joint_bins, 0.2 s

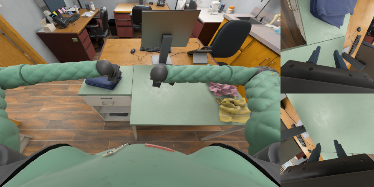R joints 70 44 -87 137 38 -101 12, 601 -123 1012, 56 -13 -82, -79 20 -57, 44. L joints 74 56 -89 135 41 -74 -19, 643 156 1013, 56 -14 -82, 79 -19 58, 45. Torso joints 761. Base. Head 0 54. Camera 136 -1 1509, 58 0 -82, 0 -100 0

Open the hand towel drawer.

128 128 128 128 128 128 128 101 128 128 128 128 128 128 128 104 128 127 80 128 128 128
